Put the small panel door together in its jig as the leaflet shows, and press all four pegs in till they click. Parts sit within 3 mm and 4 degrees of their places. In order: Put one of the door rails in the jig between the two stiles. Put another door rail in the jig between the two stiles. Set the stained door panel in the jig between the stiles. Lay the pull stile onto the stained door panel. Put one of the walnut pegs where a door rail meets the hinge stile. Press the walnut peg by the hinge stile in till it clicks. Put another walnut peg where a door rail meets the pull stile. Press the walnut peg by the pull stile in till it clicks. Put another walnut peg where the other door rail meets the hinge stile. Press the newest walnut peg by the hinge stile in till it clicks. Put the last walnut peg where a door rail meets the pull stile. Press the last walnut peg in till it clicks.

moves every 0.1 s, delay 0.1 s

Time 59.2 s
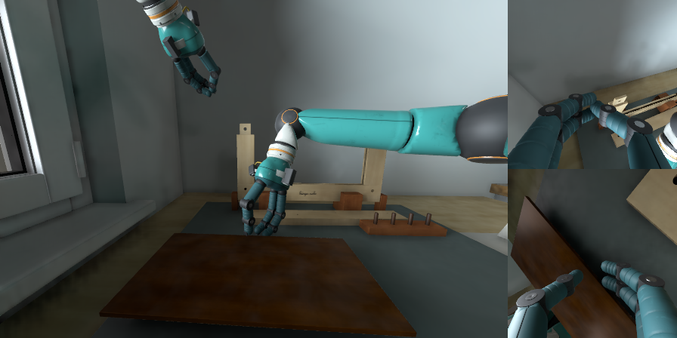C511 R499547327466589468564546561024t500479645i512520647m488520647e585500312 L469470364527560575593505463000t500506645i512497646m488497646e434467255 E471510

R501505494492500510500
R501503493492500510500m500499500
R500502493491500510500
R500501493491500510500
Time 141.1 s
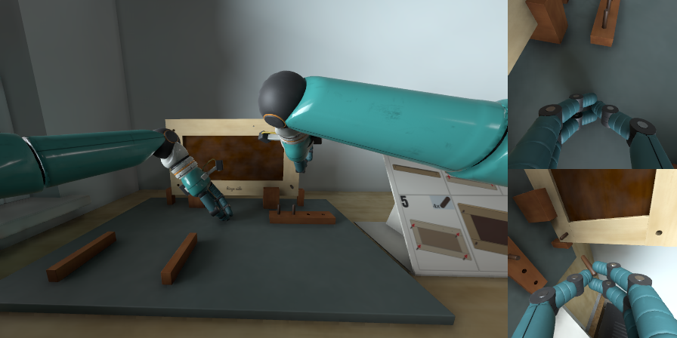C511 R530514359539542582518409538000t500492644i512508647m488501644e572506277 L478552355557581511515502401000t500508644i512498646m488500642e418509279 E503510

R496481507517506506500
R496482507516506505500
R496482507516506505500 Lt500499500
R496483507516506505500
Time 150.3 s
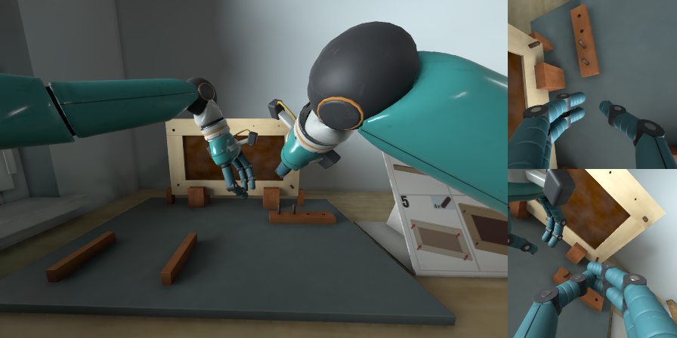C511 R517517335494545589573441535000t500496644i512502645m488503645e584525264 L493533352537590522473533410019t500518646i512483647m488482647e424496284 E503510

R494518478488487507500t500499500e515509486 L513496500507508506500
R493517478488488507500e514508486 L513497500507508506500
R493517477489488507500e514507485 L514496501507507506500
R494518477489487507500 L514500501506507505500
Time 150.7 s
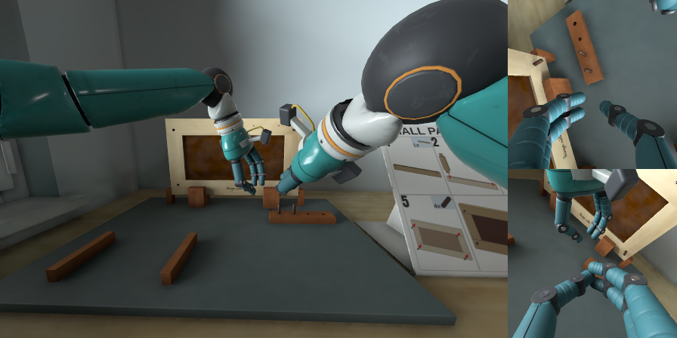C511 R513525325473557577569456557000t500495644i512503646m488503646e591528258 L499531353532591528460539417019t500518646i512483647m488482647e428493286 E503510

R494518478489487507500 L514500502506507505500
R493518478489488507500 L514501503506507506500
R493518478489488507500 L513503504507508506500
R493517478488487507500 L513504503507508506500
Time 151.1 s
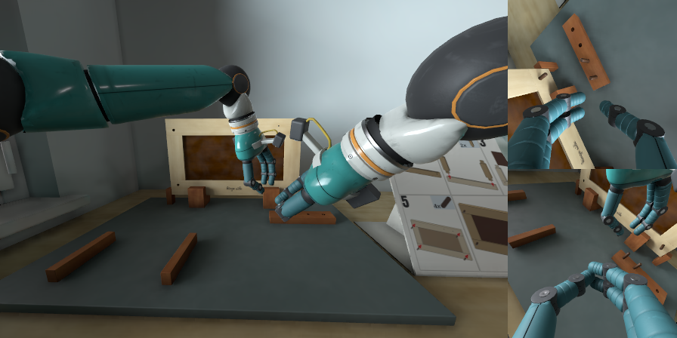C511 R510533315453565560561474575000t500495644i512503646m488503646e596531251 L505531354527590533447543426019t500518646i512483647m488482647e434492286 E503510

R493517478488487508500 L513505503507507506500
R493518478489488507500 L513505504507507506500
R494520479490488507500 L512505504507507506500
R495521483492490506500 L510504503507507505500
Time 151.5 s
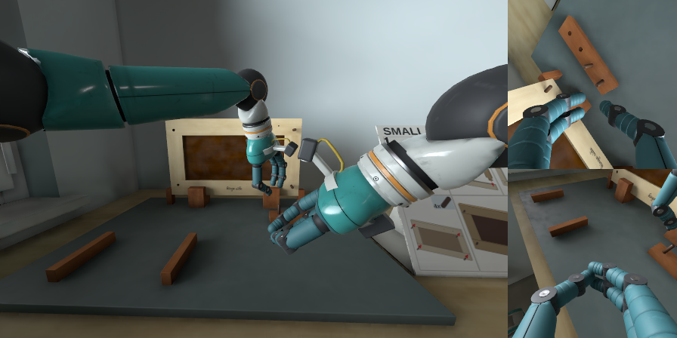C511 R507540305437567539547493588000t500495644i512503646m488503646e600534245 L510532356523589540436544437019t500518646i512483647m488482647e439491287 E503510

R496525489494494504500t500501500 L508505501506508505500
R497524494497496501500i500499500 L505506501506508506500
R499521498499498500500 L504506501507507506500
R500516499 L503506500507507506500
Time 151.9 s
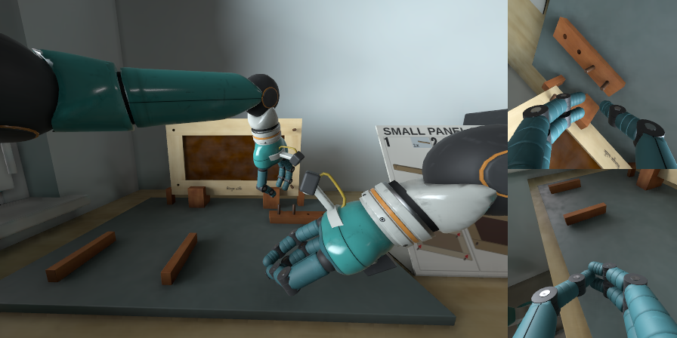C511 R506550301433567531541499591000t500495644i512503646m488503646e601537240 L513534357520587546426544450019t500518646i512483647m488482647e441491287 E503510

R500512500 L502507500507508506500
R500510500m500499500 L501507500507508506500
R500511500499500500500 L500507500506507505500
R500514499 L500507500505506505500
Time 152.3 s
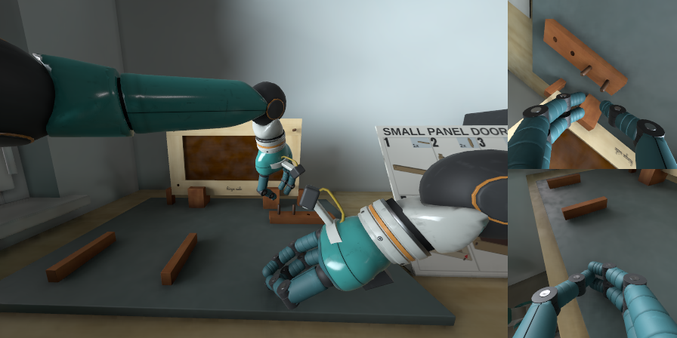C511 R506552302432566532542499591000t500495644i512503646m488502645e601538239 L514537357518583552417541463019t500518646i512483647m488482647e440493287 E503510

R500516498m500501501 L500505500505505504500
R500517498 L500503501503504503500
L499501501
hold
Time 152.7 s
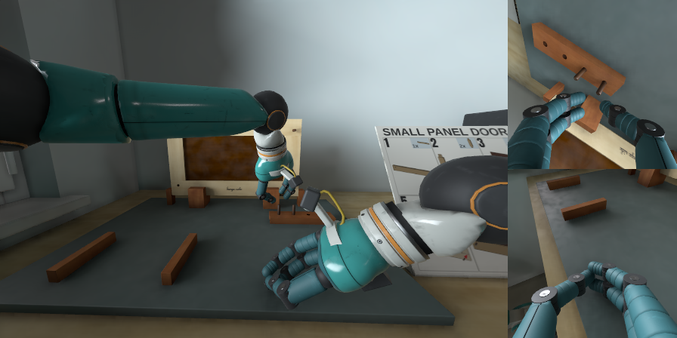C511 R506553302431565533542498591000t500495644i512503646m488501643e601539238 L514539357517582555413539470019t500518646i512483647m488482647e439493287 E503510

Rt500500499m500502503
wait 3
Rm500503503 L500497502
Rt500500501 L500496503
hold
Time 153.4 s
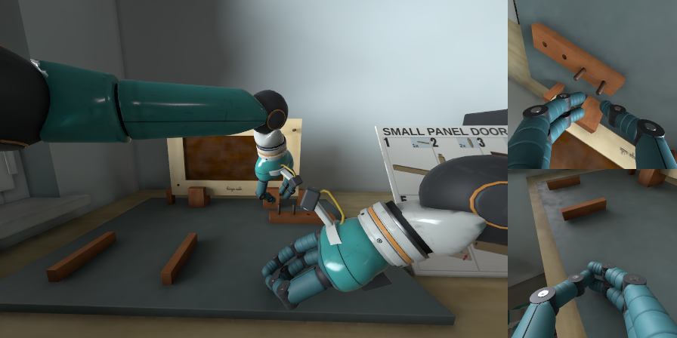C511 R506553302431565533542498591000t500494643i512502646m488501643e601539238 L513538357517582555413539470019t500518646i512483647m488482647e439493287 E503510

L500499501
hold
hold
L499503501501499500500
L499507501t500498500i500502500m500502500
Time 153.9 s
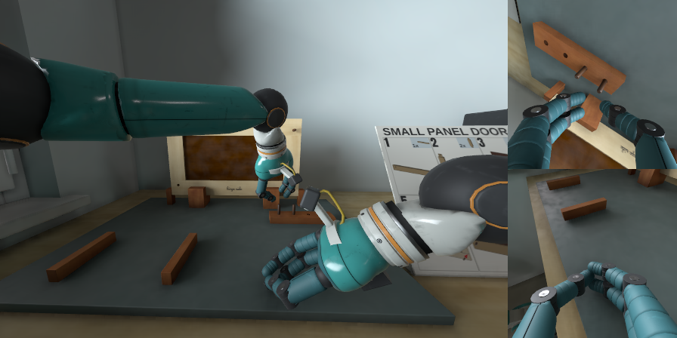C511 R506553302431565533542498591000t500494644i512502646m488502643e601539238 L513538357517582555413539469019t500518646i512483647m488482647e439493287 E503510

L499511501t500496499i500503499m500503499
L499514501t500499500i500502500m500502500
L499513501
L500510501t500501500
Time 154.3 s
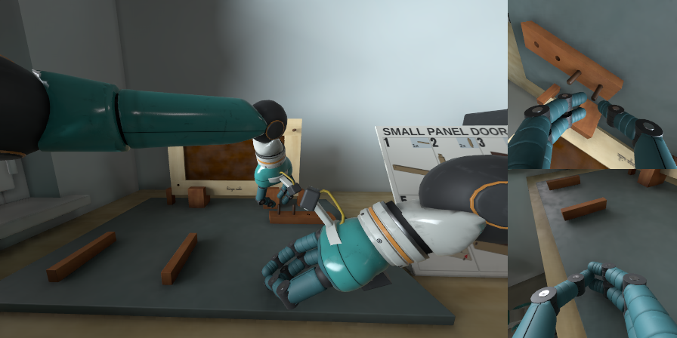C511 R506553302431565533542498591000t500494644i512502646m488502643e601539238 L513544357517581556413539469015t500516645i512485646m488484647e439496286 E503510

Rm500503503 L500505501501500500500
hold
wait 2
Ri500499500 L500501501
L501502501
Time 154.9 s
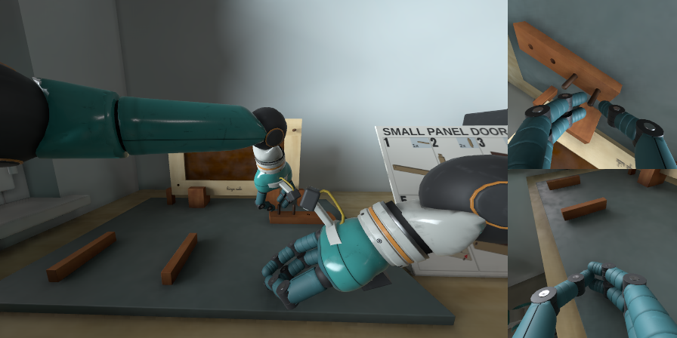C511 R506553302431565533542498591000t500494644i512502646m488502643e601539238 L513545357517581556413539469015t500517645i512485647m488484647e439497286 E503510

L501503500
hold
Rt500500499
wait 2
L500499502
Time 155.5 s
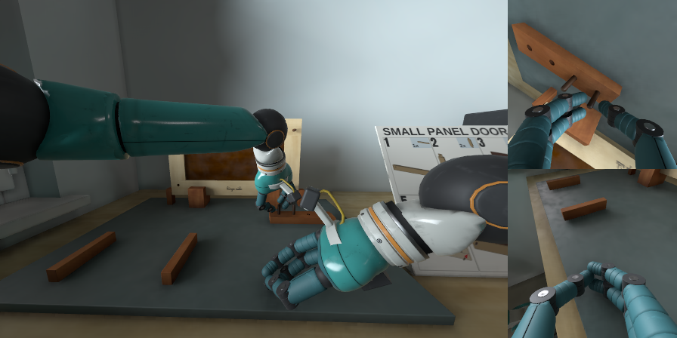C511 R506553302431565533542498591000t500494643i512502646m488502643e601539238 L513546357517581556413539469015t500517645i512485647m488484647e439497286 E503510

Rm500504503 L500499502499500500500
L500499501499501501500
L500500501e500495502
hold
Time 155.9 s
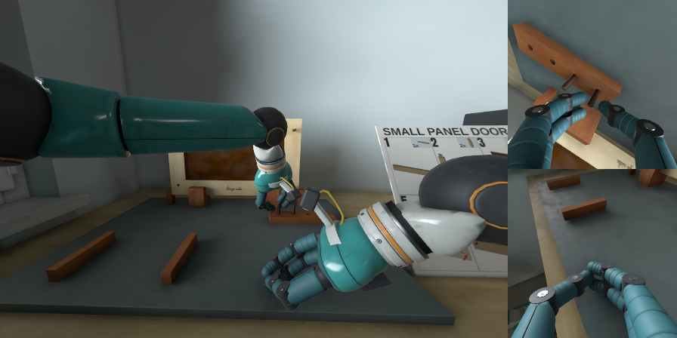C511 R506553302431565533542498591000t500494643i512502646m488502642e601539238 L513545357517581556413538470015t500517645i512485647m488484647e440496286 E503510

hold
Lt500499500i500502500m500502500
Lt500495500i500505500m500506500
Li500505500
Lt500495500i500505500m500506500
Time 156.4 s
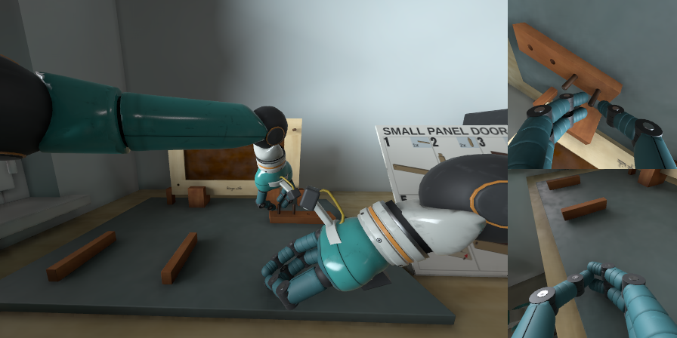C511 R506553302431565533542498591000t500494643i512502646m488502642e601539238 L513545357517581556413538470008t500513645i512488647m488488647e439496286 E503510

Lt500495500i500505500m500506500
Lt500495500i500505500m500506500
Lt500498500i500503500
Lt500497498i500504498m500503498
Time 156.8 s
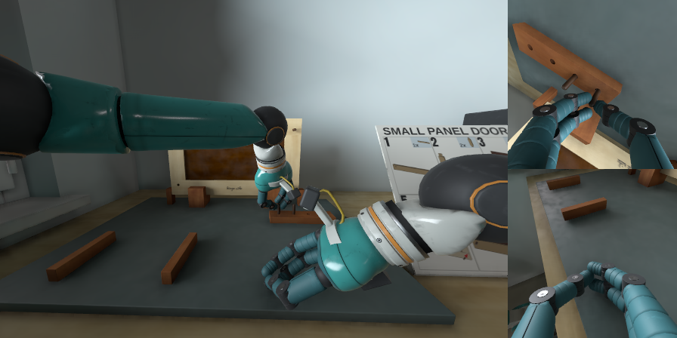C511 R506553302431565533542498591000t500494643i512502646m488502642e601539238 L513545357517581556413538470000t500510646i512491648m488494647e439496286 E503510

Lt500493496i500507496m500504497
Rm500503503 Lt500489495i500510495m500507496
Lt500490495m500505497
Lt500491496i500510496m500505498
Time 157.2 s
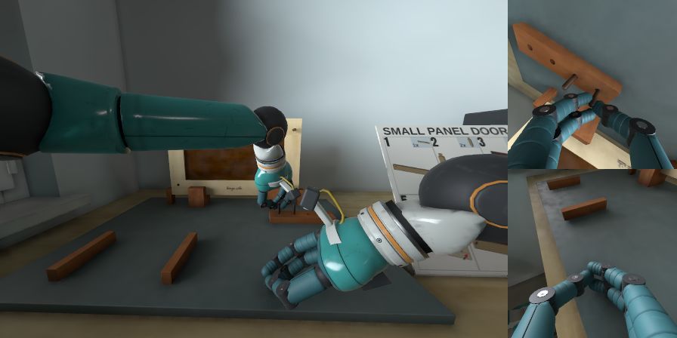C511 R505553302431565533542498591000t500494643i512502646m488502642e601539238 L513545357517581556413538470000t500507644i512492646m488498644e439496286 E503510

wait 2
Lt500495498i500507497m500502499
Lt500499500i500502500m500501500
Lt500501500i500499500m500499500
Lt500502500i500498500m500497500
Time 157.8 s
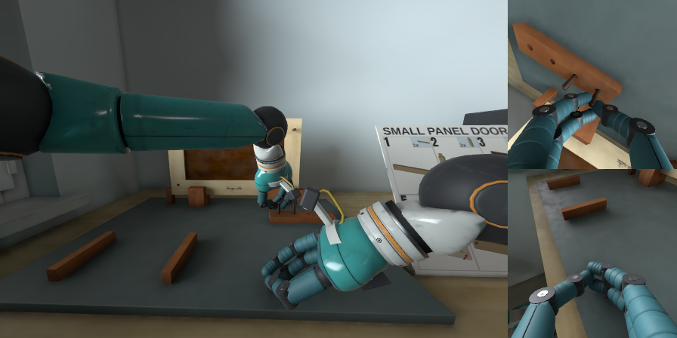C511 R506553302431565533542498591000t500494643i512502646m488502642e601539238 L513545357517581556413538470000t500509645i512491647m488498645e439496286 E503510

Lt500503499i500497499m500496499
Lt500505499i500495499m500492500
Lt500507501i500495500m500490502
Lt500505501m500491502
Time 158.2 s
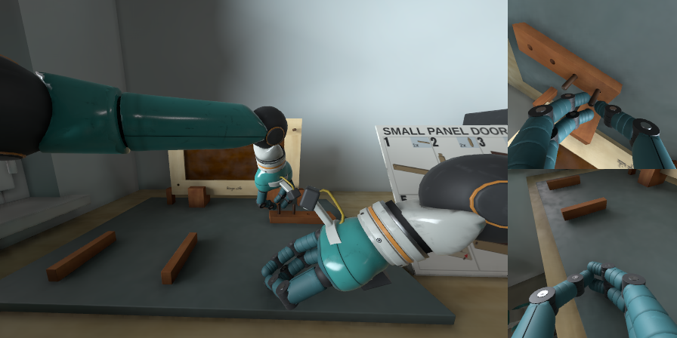C511 R506553302431565533542498591000t500494643i512502646m488502642e601539238 L513545357517581556413538470007t500513644i512486646m488492644e439496286 E503510

Lm500493502
hold
hold
hold
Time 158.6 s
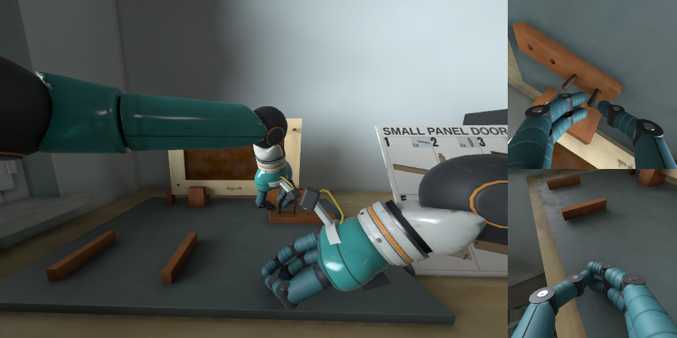C511 R506553302431565533542498591000t500494643i512502646m488502642e601539238 L513545357517581556413538470014t500516645i512485647m488485646e439496286 E503510

L500501500499500499500
L500502500499500498500
hold
hold
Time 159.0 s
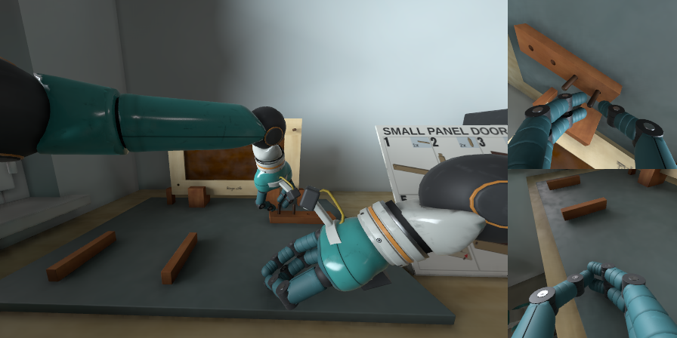C511 R506553302431565533542498591000t500494643i512502646m488502642e601539238 L513545357518582555413540470014t500516645i512485647m488485646e439496286 E503510

L500500501
hold
Lt500496500i500504500m500504500
Li500505500
Lt500496500i500505500m500505500
Lt500496500i500505500m500505500
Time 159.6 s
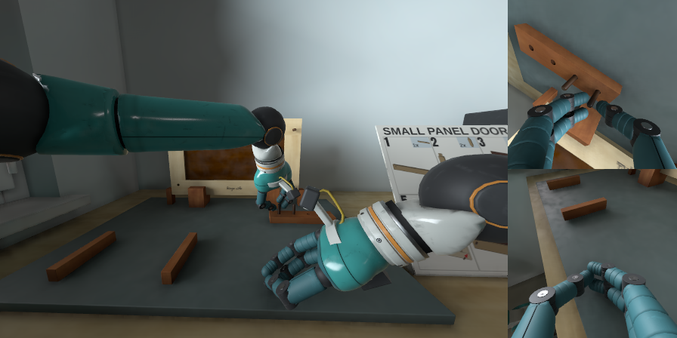C511 R505553302431565533542498591000t500494643i512502646m488502642e601539238 L513545357518582555413540470007t500513645i512489647m488488646e439496286 E503510

Rm500502504 Lt500496500i500505500m500505500
Lt500496500i500505500m500505500
Lt500501500i500501499m500505500
Rt500501500m500503503 Lt500496498i500504498m500502499
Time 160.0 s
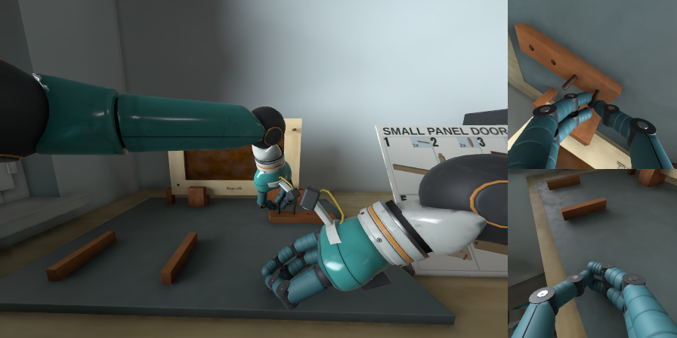C511 R506552302431565533542498591000t500493643i512502646m488501643e601539238 L513545357518582555413540470001t500510646i512491648m488493647e439496286 E503510

Lt500492496i500507496m500504497
Lt500488494i500510496m500506496
Lt500490495m500505497
Lt500491496
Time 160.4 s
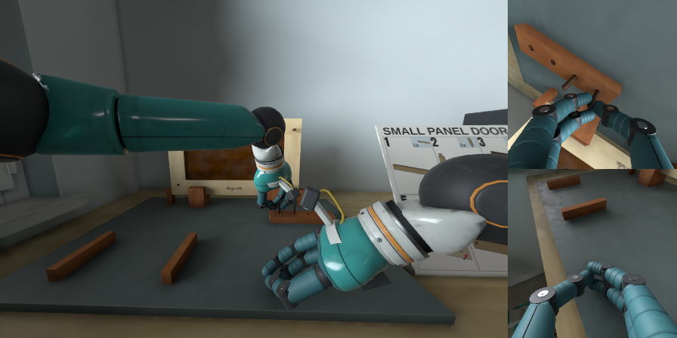C511 R506552302431565533542498591000t500494644i512502646m488502643e601539238 L513545357518582555413540470000t500508644i512491647m488498644e439496286 E503510

Li500511495
hold
hold
L500492501
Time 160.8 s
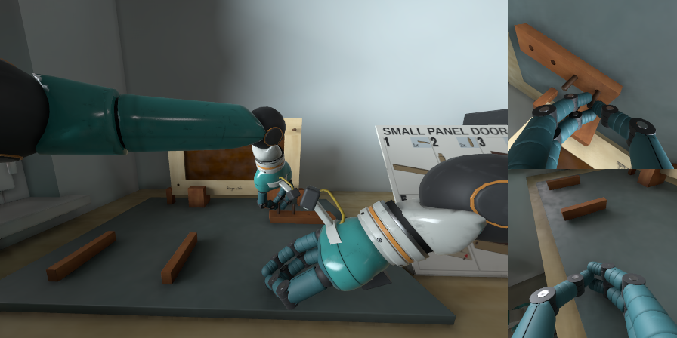C511 R506552302431565533542498591000t500494644i512502646m488502643e601539238 L513545357518582555413540470000t500508644i512491647m488498644e439496286 E503510

L500485501499499499500
L500483501500494494500
L499487500501489489500
L496489500501486487500
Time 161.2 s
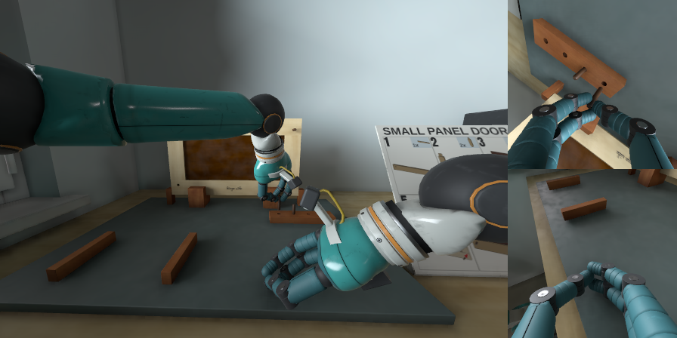C511 R506552302431565533542498591000t500494644i512502646m488502643e601539238 L513538357520580557420547463000t500508644i512491646m488498644e436495286 E503510

L492490501501486487500
L488493502501487486500
L484497501501487486500
L480498501501486487500
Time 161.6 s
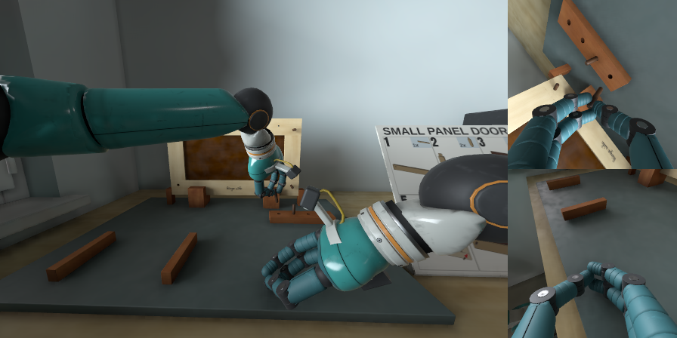C511 R506552302431565533542498591000t500494644i512502646m488502643e601539238 L508535357524574563440562449000t500508644i512491646m488498644e429499285 E503510

L478498502501486487500
L478499502501486486500
L477500502501486486500
L477500502501487487500
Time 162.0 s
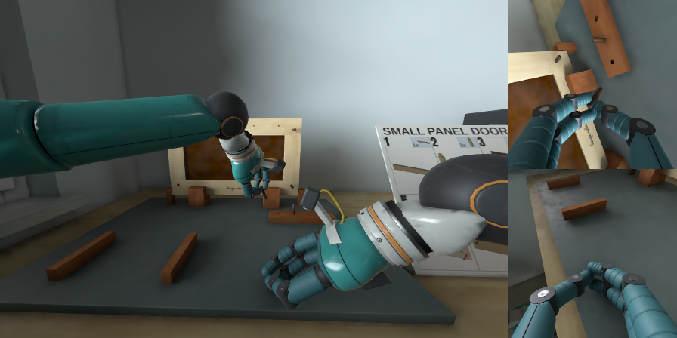C511 R506552302431565533542498591000t500494644i512502646m488502643e601539238 L500534358524569569463572441000t500508644i512491646m488498644e422504282 E503510

L478499502501487487500
L478499502501486487500e483511490
L478500502501486487500
L478500502501486487500
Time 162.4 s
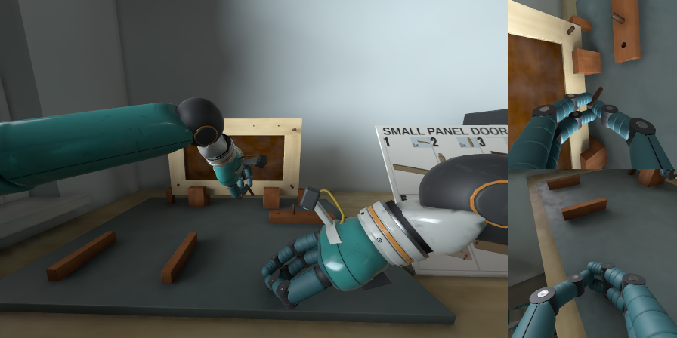C511 R506553302431565533542498591000t500494644i512502646m488502643e601539238 L490533358523562575490578438000t500508644i512491646m488498644e414510278 E503510

L478501502501486486500
L478501503502486486500
L478501503502486487500
L478502503501486487500
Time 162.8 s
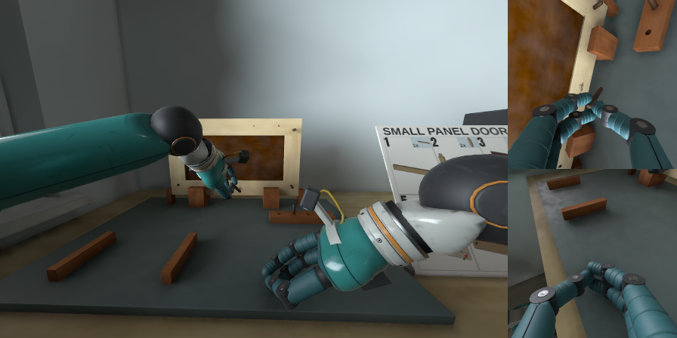C511 R506553302431565533542498591000t500494644i512502646m488502643e601539238 L479533359518555581523578442000t500508644i512491646m488498644e408518271 E503510

Rt500500501 L478502503501487487500
Rt500500501 L478503504501486487500
Rt500501500 L479503504501486487500
Rt500500499 L479503504501486487500e496512489
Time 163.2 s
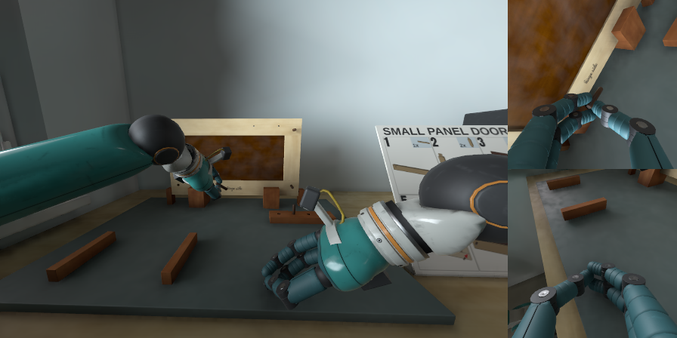C511 R506553302431565533542498591000t500493644i512502646m488502643e601539238 L470533360513551585547572449000t500508644i512491646m488498644e406523267 E503510

L479503504501486487500
L479504504501486487500
L479505504501487486500
R501516497 L479505504502486486500
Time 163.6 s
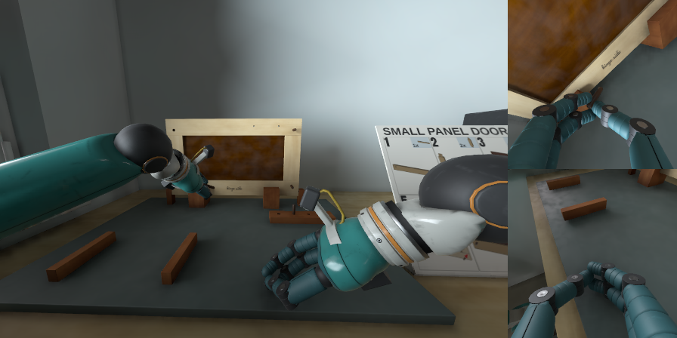C511 R506553302431565533542498591000t500493643i512502646m488502643e601539238 L459534361504548588572559464000t500508644i512491646m488498644e405530261 E503510

Rt500501500 L479505505502486487500
L479505505501486487500
L479505505501486487500e503509493
L479506505501486487500
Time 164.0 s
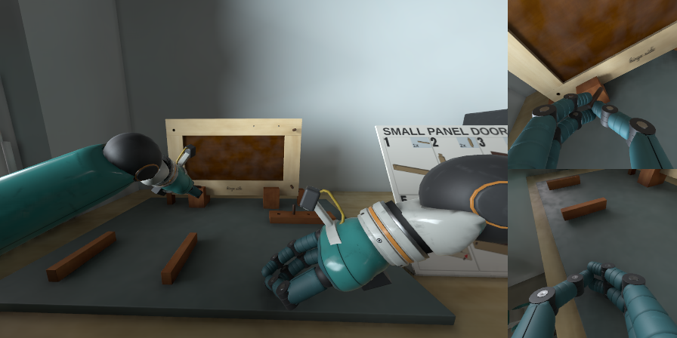C511 R506553302431565533542498591000t500493644i512502646m488502643e601539238 L450536363495546589588544482000t500508644i512491646m488498644e407535257 E503510

L479506505501486487500
L479505505501486487500
L480504505501486487500t500493497i500512495
L482504505501486487500
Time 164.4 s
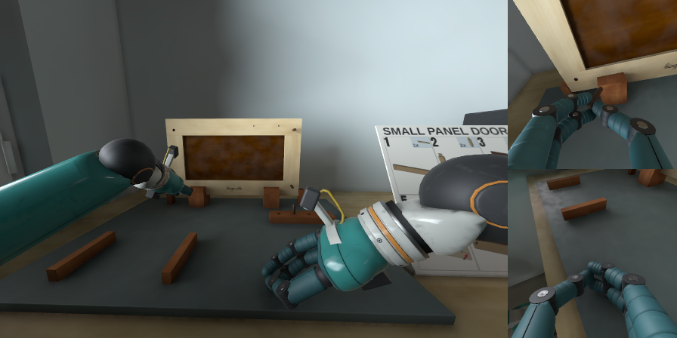C511 R506553302431565533542498591000t500493644i512502646m488502643e601539238 L441538365486546588597525502000t500508644i512491646m488498644e411538255 E503510

L486504505501486487500
L491504507501486487500e514503503
L495503509502486487500
L497502510502486487500
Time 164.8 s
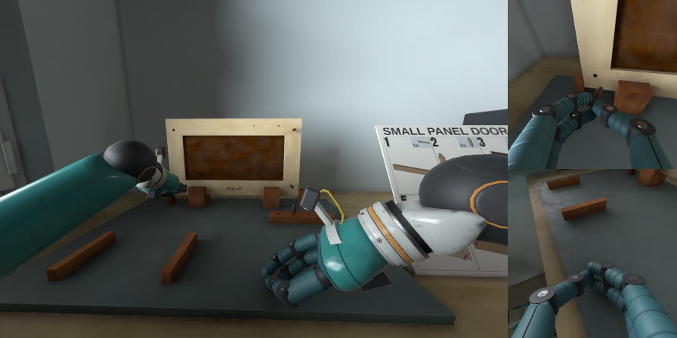C511 R506553302431565533542498591000t500493644i512502646m488502643e601539238 L436539367478548585597505523000t500508644i512492646m488498644e417540256 E503510

L499502509501487487500
L500501508501489489500
L501502506501491491500
L501501504500495495500
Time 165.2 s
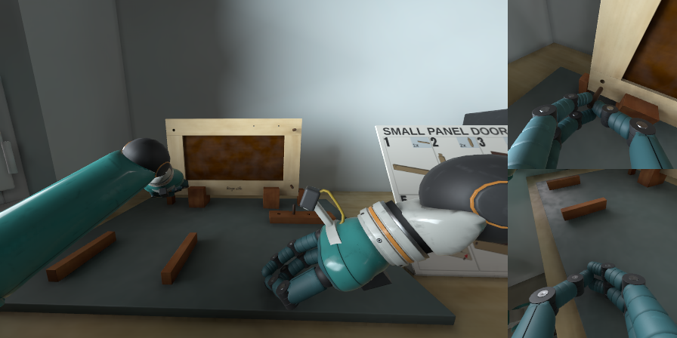C511 R506553302431565533542498591000t500493644i512502646m488502643e601539238 L435540370472550582591488539000t500508644i512492646m488498644e425540259 E503510

hold
hold
hold
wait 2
Rt500501500 L500501503502498500500
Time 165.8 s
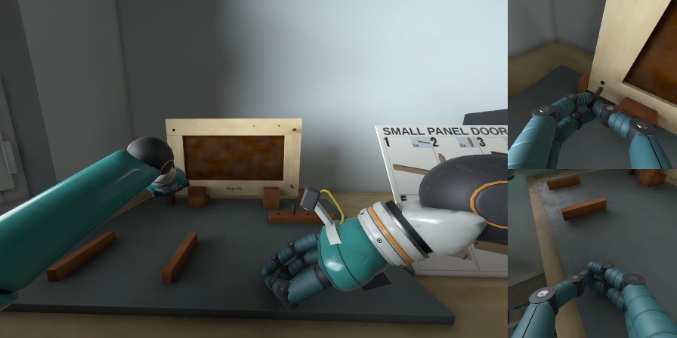C511 R506553302431565533542498591000t500493644i512502646m488502643e601539238 L435540370472551581591487540000t500508644i512492646m488498644e425540259 E503510

L500501506504496500500
L500501506
L500501505
L500501505500499500500
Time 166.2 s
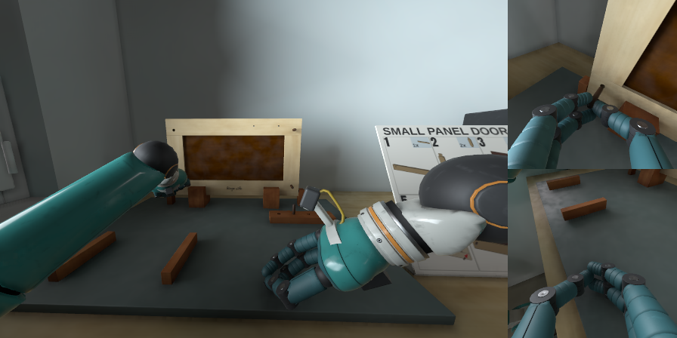C511 R506553302431565533542498591000t500493644i512502646m488502643e601539238 L435540372469548582589485543000t500508644i512492646m488498644e427539260 E503510

L501500505
L501501505
L500501505
L500501506500501500500
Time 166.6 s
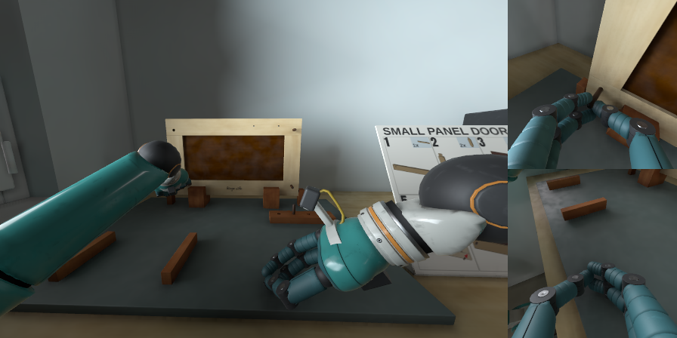C511 R506553302431565533542498591000t500493644i512502646m488502643e601539238 L435540374468548582589485543000t500508644i512492646m488498644e428538261 E503510

L499501506500502500500
L499501506
L500500506
hold
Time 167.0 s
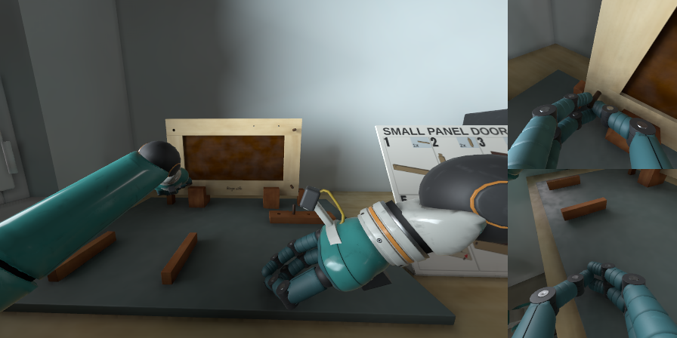C511 R506553302431565533542498591000t500493644i512502646m488502643e601539238 L435540376469548582590485542000t500508644i512492646m488498644e428537262 E503510

L500501502
hold
hold
hold
hold
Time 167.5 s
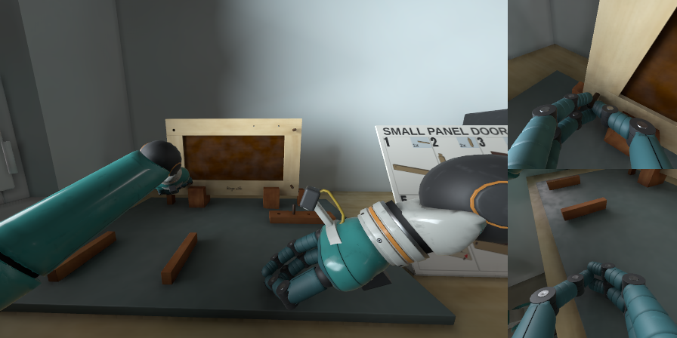C511 R506553302431565533542498591000t500493644i512502646m488502643e601539238 L435540377469548582590485542000t500508644i512492646m488498644e428537263 E503510

L500502501
hold
hold
hold
Lt500496499i500506498m500501500
